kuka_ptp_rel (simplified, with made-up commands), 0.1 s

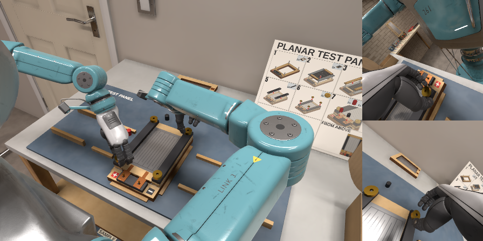R joints 102 21 -99 96 54 -82 92, 573 -68 84, 0 0 -100, 98 -20 0, 32, tips 16 23 124, 24 70 126, 6 70 125. L joints 103 37 -103 110 117 -51 -50, 389 53 68, 0 0 -100, 36 93 0, 32, tips 16 -23 124, 24 -70 126, 6 -70 125. Torso joints 267. Base. Camera 64 -313 614, 66 35 -67, 47 -88 0

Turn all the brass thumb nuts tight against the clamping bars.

R: PTP_REL {A1 -0.08, A2 1.26, A3 0.10, A4 0.91, A5 -0.16, A6 2.39, A7 -3.32}
R: GRIP(32.0)
L: PTP_REL {A1 -0.01, A2 -0.02, A3 -0.07, A4 0.15, A5 -0.14, A6 0.13, A7 0.16}
L: GRIP(21.4)
L: SET_thumb({thumb_x -0.4, thumb_y -2.4, thumb_z 0.0})
L: SET_index({index_x 0.0, index_y 3.0, index_z 0.0})
L: SET_middle({middle_x 0.0, middle_y 5.1, middle_z 0.0})
